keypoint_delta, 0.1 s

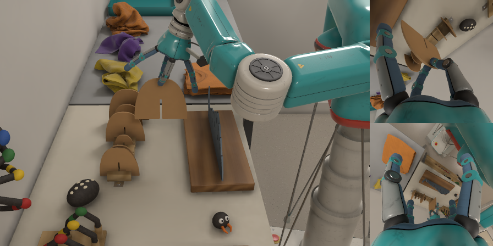R 293 242 1147, 0 100 0, -18 0 -98, 126, tips 0 -73 123, 72 0 123, 0 72 123, -72 0 123. L -54 449 892, -36 93 -2, 5 0 -100, 0, tips 0 5 123, 86 0 116, 0 -6 122, -86 0 116. Camera 682, 0 54 84, 100 -1 0

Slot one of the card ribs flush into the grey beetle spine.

R501500500499500500499500500 L551477504502500500502500500t500479485i494500503m500528477r506500503
